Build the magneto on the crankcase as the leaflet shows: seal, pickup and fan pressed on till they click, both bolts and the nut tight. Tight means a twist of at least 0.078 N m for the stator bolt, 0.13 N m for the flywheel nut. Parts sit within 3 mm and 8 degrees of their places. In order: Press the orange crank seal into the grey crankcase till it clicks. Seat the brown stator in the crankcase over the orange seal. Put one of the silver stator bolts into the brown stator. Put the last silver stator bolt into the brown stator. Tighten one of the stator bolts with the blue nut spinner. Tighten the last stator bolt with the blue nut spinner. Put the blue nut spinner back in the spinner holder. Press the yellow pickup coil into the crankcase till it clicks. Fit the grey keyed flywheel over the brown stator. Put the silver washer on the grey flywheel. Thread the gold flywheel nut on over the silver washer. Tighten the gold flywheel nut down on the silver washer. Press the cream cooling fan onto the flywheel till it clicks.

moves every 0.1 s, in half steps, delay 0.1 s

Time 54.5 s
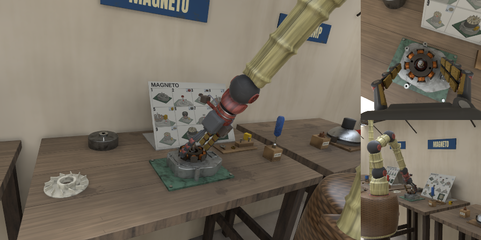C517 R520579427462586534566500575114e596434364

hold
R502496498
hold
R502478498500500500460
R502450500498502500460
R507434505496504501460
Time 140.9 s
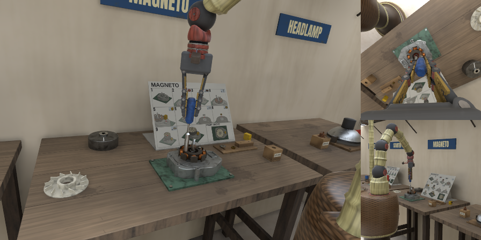C517 R513542424500600500403500526025e585417371

R504498497498608498500
R503498495498608500500
R503498495500608500500
R501498496500606500500
R502498498498606500500
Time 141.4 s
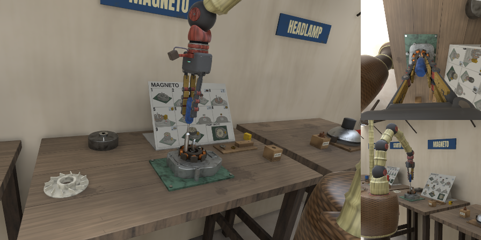C517 R513543424500600500470500595025e585417371

R502498498498608500500
R502498498498600500500
R501498496500562500500
R501498496500522500500
hold
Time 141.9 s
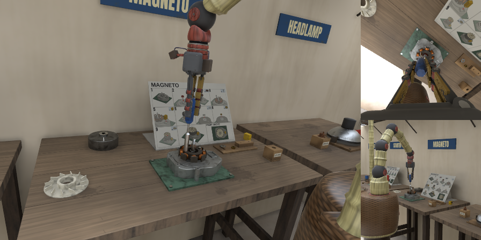C517 R513543424500600500546499589025e585417371

hold
R504498497498500500517
hold
hold
hold
hold
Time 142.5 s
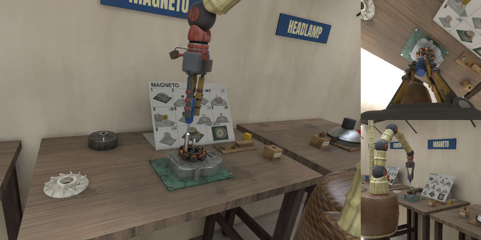C517 R513543424500600500546500589025e585417371

hold
R502494500
hold
R502496498500476500500
R502496498500432500500
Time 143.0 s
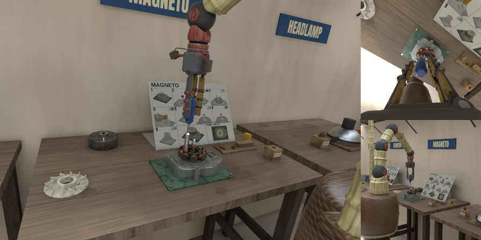C517 R513543424501600499544500590043e584417371

R502496500500402500500
R502496500500394502500
R504496499500394502500
R504496497500394500500
R504496497500394500500
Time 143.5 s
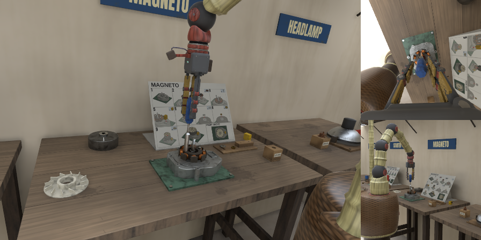C517 R513543424500600500456500590043e585417371

R502496498500392500500
R502496500500392500500
R502496500500394500500
R502496500500394500500
R502496498500392500500
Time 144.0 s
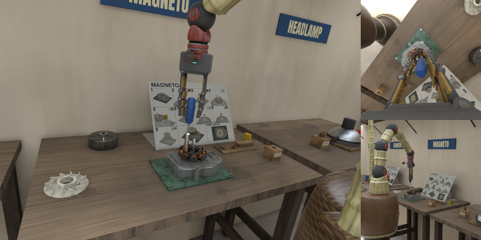C517 R513543424501600499401501511043e584417371

R502498498500392500500
R502498498500394500500
R502496498500394500500
R502496498500394500500
R502496498500394500500
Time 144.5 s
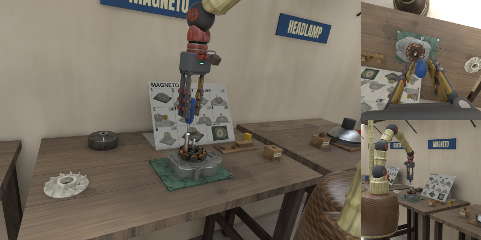C517 R512543424501600499437500422043e584417371

R502496498500392500500
R502496498500392500500
R502496498500394500500
R504496497500394500500
R504496497500392500500
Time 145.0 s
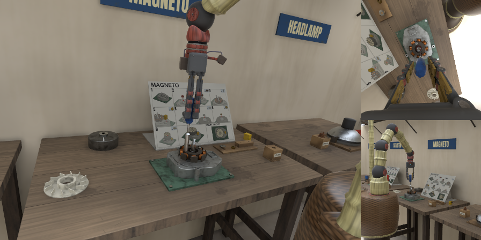C517 R512543424501600500532499405043e584417371

R504496497500392500500
R502496498500394500500
R502496498500394500470
R502496498500394500500
R504496497500416500500
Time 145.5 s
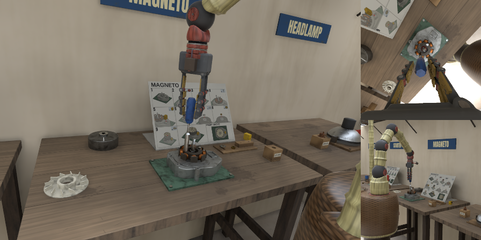C517 R512543424501600500597499477043e584417371

R504498497500460502500
R504498497500490502500
R504496497
Re482498513
hold
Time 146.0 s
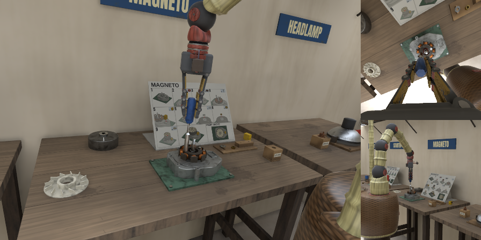C517 R513543424500600500600500505025e584416371

hold
hold
hold
R502496498500544500500
R502496500500590500500
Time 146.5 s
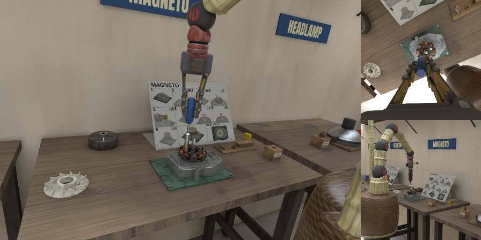C517 R513543424500600500600500501024e584416371

R502496500500606500500
R502496500500606500500
R504496499500606500500
R504496497500608500500
R504496497500608500500
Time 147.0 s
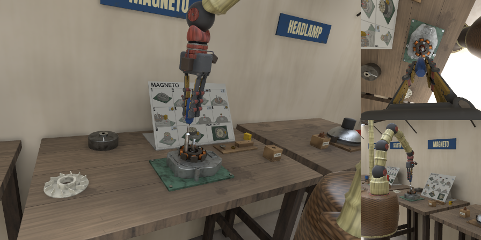C517 R512543424500600500556500417024e584416371

R504496497500606500500
R504496499500606498500
R504496499500608498500
R504496497500608498500
R506496497500608500500
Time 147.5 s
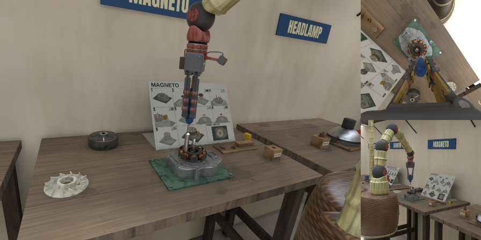C517 R512543424501600500459500409024e584417371

R506496497500606500500
R506496497500606498500
R504496497498608498500
R504496497498608498500
R503496495500606498500
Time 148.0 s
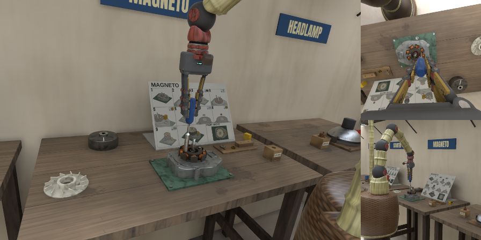C517 R513543424500600500401500486024e584417371

R503496495500606498500
R503496495498608500500
R504496497498608500500
R503496495498608500500
R503496495498606500500
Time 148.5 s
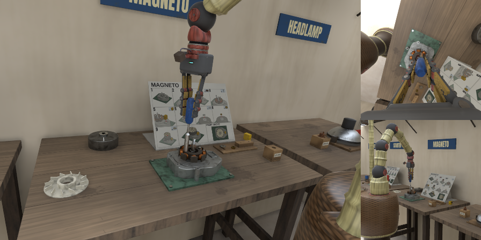C517 R513543424500600500435500576024e585416371

R503498495498606500500
R501498496498608500500
R501496496498608500500
R502496498498600500500
R502496498498562500500
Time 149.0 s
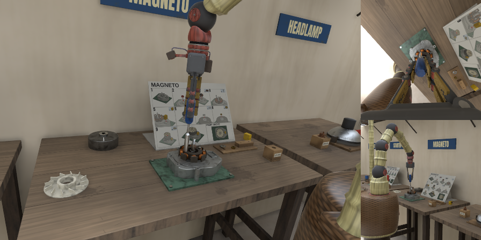C517 R513543424500600500520500598024e585416371

hold
hold
R502496498500500500500
hold
hold
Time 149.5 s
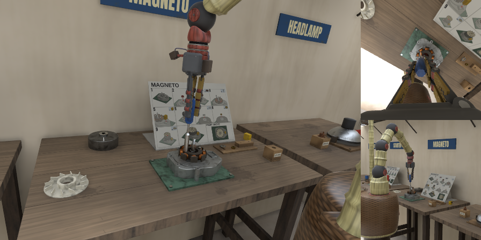C517 R513543424501600500546499589024e584417371

R504496497498500500519
hold
hold
hold
R502496498
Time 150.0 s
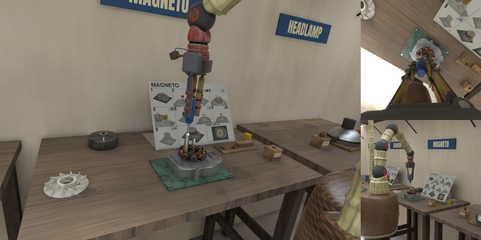C517 R513543424500600500546500589030e584417371

hold
R502498498500492500500
R504498497500456500500
R504496497500416500500
R504496499500396500500
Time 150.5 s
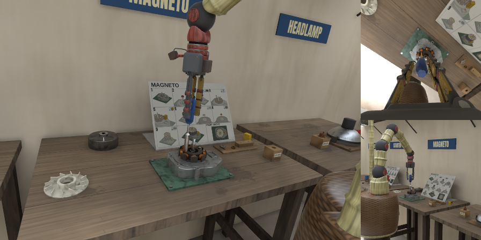C517 R513543424501600499525500597043e584417371

R502496500500394500500
R502496500500394500500
R502496498500392500500
R504496497500392500500
R504496497500394500500
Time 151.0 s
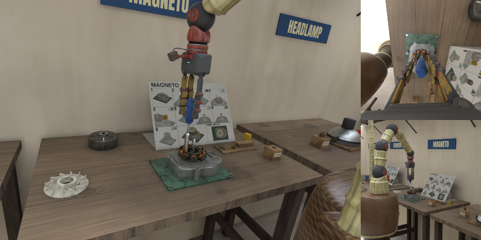C517 R513543424501600500431501573043e584417371

R502496500498394500500
R502496500498392500500
R502496500500392500500
R502496498500394500500
R502496498500394500500
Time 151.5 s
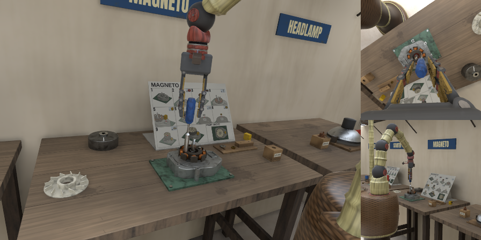C517 R513543424501600499402501481043e584417371

R502496498500394500500
R502496498500394500500
R502496498500392500500
R502496498500392500500
R502496498500394500500
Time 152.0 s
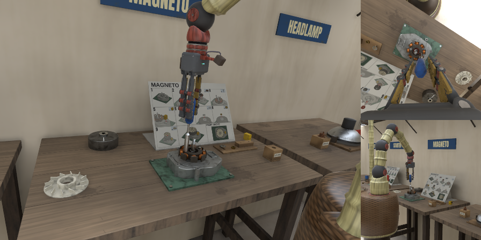C517 R513543424501600500455500411043e584417371

R502496498500394500500
R502496498500392500500
R502494498500392500500
R504494497500394500500
R504496497500394500500
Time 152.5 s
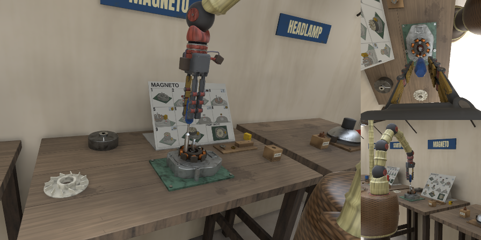C517 R512543424501600500559500420043e584417371

R504496497500394500469
R502496498500394500500
R502496498500400500500
R504496497500436500500
R504496497
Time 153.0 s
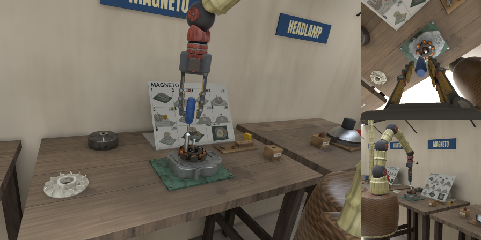C517 R512543424501600500600499501037e584417371

Re484500513
hold
hold
hold
R502496498500544500500
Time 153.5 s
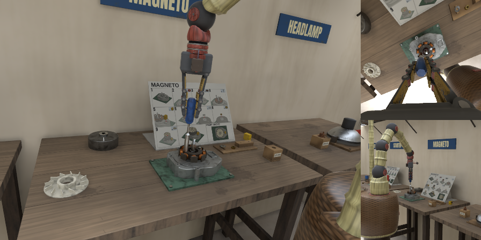C517 R512543424501600500600499505025e584416371

R502496498500590500500
R502496500500606500500
R504496499500606500500
R504496499500606500500
R504496497500606500500
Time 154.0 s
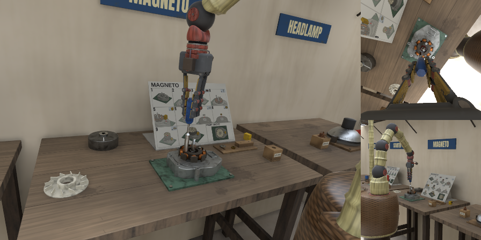C517 R512543424501600500571499430025e584416371

R504496497500608500500
R504496497500608500500
R504498497500608498500
R504498497500606498500
R504498497500606498500
